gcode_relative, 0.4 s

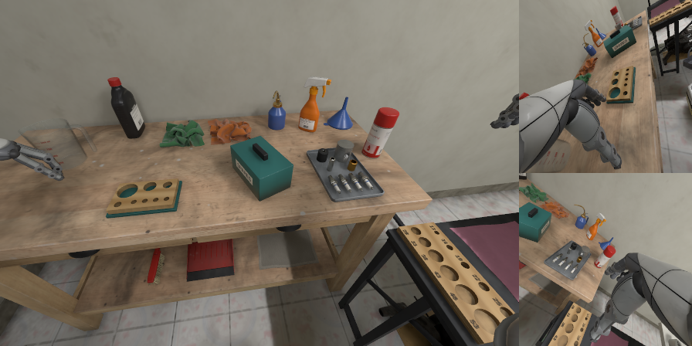R 368 -522 452, 0 0 -100, 100 0 0, 104, tips 9 -10 133, 25 112 135, 7 113 135, -11 113 131. L 539 474 303, 1 0 -100, -58 82 0, 104, tips 9 10 133, 25 -112 135, 6 -113 135, -11 -113 131. Base. Head -8 42. Camera 135 -11 646, 73 -10 -67, -14 -99 0

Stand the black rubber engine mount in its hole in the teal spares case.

T1 G91 G1 X20.5 Y13.2 Z4.5 A1.5 B-3.8 C3.0 S103.7
